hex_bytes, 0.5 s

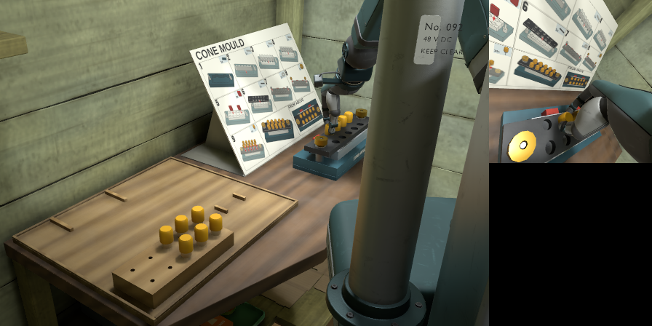R 205 429 1078, 0 100 0, -14 0 99, 8, tips 15 31 124, 16 62 125, 7 45 63. Base. Camera 515, 0 44 90, 100 -1 0

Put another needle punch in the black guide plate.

800800800800800800DC57F373582D7E48D2834800800800800800800
